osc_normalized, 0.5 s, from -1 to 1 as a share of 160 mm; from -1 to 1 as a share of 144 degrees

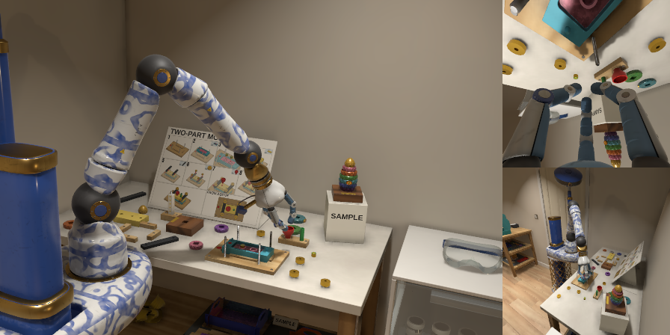R 454 -348 106, 39 -33 -86, 91 26 31, 18, tips 0 -17 146, 15 8 147, -14 9 147. Base. Camera -925 -798 708, 89 36 -29, 39 -92 4

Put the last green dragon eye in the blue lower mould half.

[0.216, -0.418, -0.180, 0.126, 0.125, -0.046, 0.75, 0.000, 0.000, 0.000, 0.000, 0.000, 0.000, 0.000, 0.000, 0.000, 0.000, 0.000, 0.000]
